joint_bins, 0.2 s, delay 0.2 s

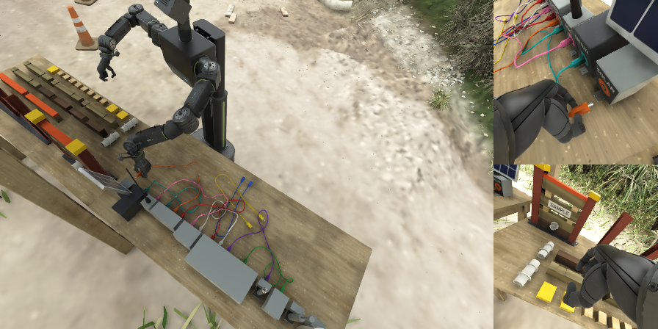R joints 104 105 -112 129 80 -45 26, 392 -349 171, -2 26 -97, 100 9 0, 15, tips 14 20 91, 14 59 92, 5 37 62, -9 34 55, -19 34 49. L joints 85 31 -112 72 73 -72 160, 617 236 39, 35 -29 -89, 21 -90 37, 3, tips 14 -28 90, 16 -49 92, 5 -37 53, -8 -35 48, -18 -34 43. Torso joints 750. Base. Camera 734 997 1182, -43 -31 -85, -69 72 9

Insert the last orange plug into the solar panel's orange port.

128 128 128 128 128 128 128 48 128 128 128 128 128 128 128 128 128 128 128 128 128 128 128 128 128 128 129 128 128 128 0 128 128 128 128 128 128 128 128 128 128 128 128 128 128 128 128 128 128 128
